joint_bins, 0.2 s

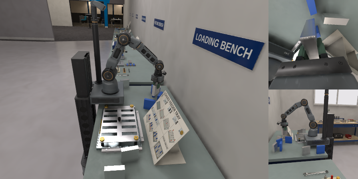R joints 11 16 113 0 50 118, 459 -75 218, 0 0 -100, 78 -63 0, 25. Torso joints 589. Base. Camera 147 -1170 779, 10 88 -47, 100 -9 4

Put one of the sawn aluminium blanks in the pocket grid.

128 127 129 128 128 128 1 128 108 128 130
